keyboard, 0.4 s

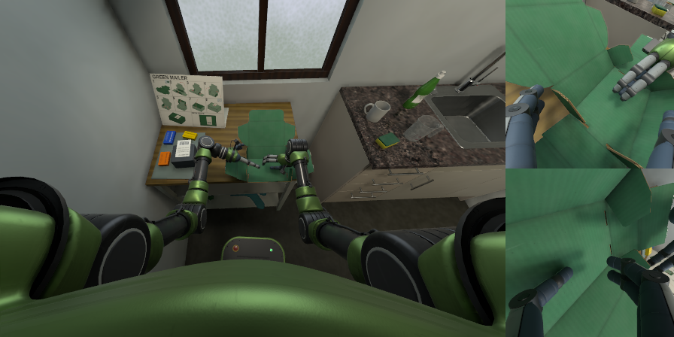R 89 824 459, -70 70 15, -68 -72 15, 49, tips 0 -33 145, 12 33 147, -12 33 147. L -22 771 495, 70 59 40, 58 -14 -80, 126, tips 0 104 126, 12 -74 147, -12 -74 146. Base. Camera 864, 0 88 47, 100 0 0

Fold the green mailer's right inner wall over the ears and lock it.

R> z30 thumb 0 -2 0 L> d19 f7 w1 e1
